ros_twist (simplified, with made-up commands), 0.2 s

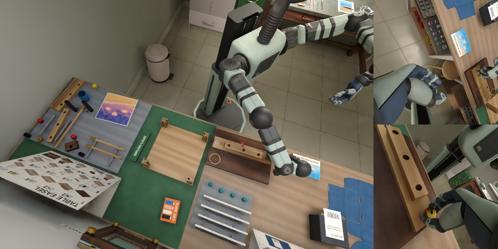R 512 -232 59, -1 -2 -100, -89 46 0, 18, tips 13 22 104, 20 54 105, 5 52 105, -8 36 47. L 474 140 244, -32 -91 -28, -39 -14 91, 20, tips 12 -23 105, 18 -55 105, 4 -55 105, -10 -56 102. Base. Camera 439 -750 962, -33 26 -91, 57 82 3

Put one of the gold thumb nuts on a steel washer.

right_twist: {linear: {x: 0.000, y: -0.004, z: -0.019}, angular: {x: 0.00, y: 0.00, z: 0.00}}
right_gripper: {position: 0.003}
right_thumb: {thumb_x: 0.000, thumb_y: 0.000, thumb_z: 0.000}
right_index: {index_x: 0.000, index_y: 0.000, index_z: 0.000}
right_middle: {middle_x: 0.000, middle_y: 0.000, middle_z: 0.000}
right_ring: {ring_x: 0.000, ring_y: 0.000, ring_z: 0.000}
left_twist: {linear: {x: 0.000, y: 0.000, z: 0.000}, angular: {x: 0.00, y: 0.00, z: 0.00}}
left_gripper: {position: 0.019}
left_thumb: {thumb_x: 0.000, thumb_y: 0.000, thumb_z: 0.000}
left_index: {index_x: 0.000, index_y: 0.000, index_z: 0.000}
left_middle: {middle_x: 0.000, middle_y: 0.000, middle_z: 0.000}
left_ring: {ring_x: 0.000, ring_y: 0.000, ring_z: 0.000}
cmd_vel: {linear: {x: 0.000, y: 0.000}, angular: {z: 0.00}}
